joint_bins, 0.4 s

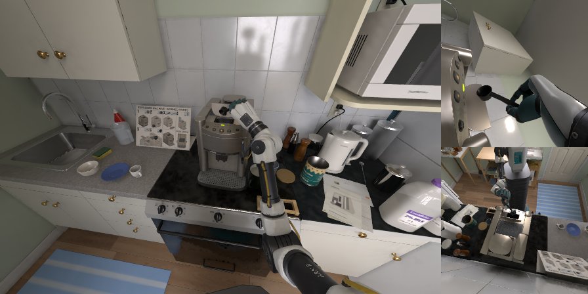R joints 31 7 111 50 -30 -85, 649 -188 1347, 99 -10 7, 3 77 64, 2, tips 18 33 124, 16 57 125, 6 45 63, -10 43 56, -22 42 51. Torso joints 457. Base. Camera 78 -19 1574, 79 -14 -60, -18 -98 0

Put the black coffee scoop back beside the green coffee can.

133 107 142 40 102 227 0 129 133 126 129 123 125 128 128 128 128 128 128 128 128 128 128 128 128 128
